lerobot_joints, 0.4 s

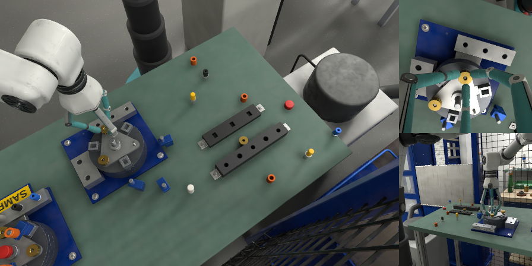R joints 80 108 -106 123 -102 67 146, 228 -459 88, -1 0 -100, 63 77 0, 20, tips 0 -17 199, 15 8 199, -14 9 199. Torso joints 481. Base. Camera 593 -598 742, -21 35 -91, 86 51 -1
{"j1.pos": 79.8, "j2.pos": 108.4, "j3.pos": -105.8, "j4.pos": 122.8, "j5.pos": -102.0, "j6.pos": 67.2, "j7.pos": 145.9, "grip.pos": 12, "thumb_x.pos": 0.0, "thumb_y.pos": -17.2, "thumb_z.pos": 198.7, "index_x.pos": 14.5, "index_y.pos": 7.8, "index_z.pos": 199.1, "middle_x.pos": -13.6, "middle_y.pos": 8.6, "middle_z.pos": 198.8, "t1.pos": 480.8, "forward.pos": 0.0, "left.pos": 0.0, "turn_left.pos": 0.0}

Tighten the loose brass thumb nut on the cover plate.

{"j1.pos": 79.5, "j2.pos": 108.6, "j3.pos": -105.5, "j4.pos": 122.8, "j5.pos": -101.6, "j6.pos": 67.1, "j7.pos": 166.1, "grip.pos": 14, "thumb_x.pos": 0.0, "thumb_y.pos": -18.5, "thumb_z.pos": 198.7, "index_x.pos": 15.5, "index_y.pos": 8.4, "index_z.pos": 199.1, "middle_x.pos": -14.4, "middle_y.pos": 9.6, "middle_z.pos": 198.9, "t1.pos": 480.8, "forward.pos": 0.0, "left.pos": 0.0, "turn_left.pos": 0.0}
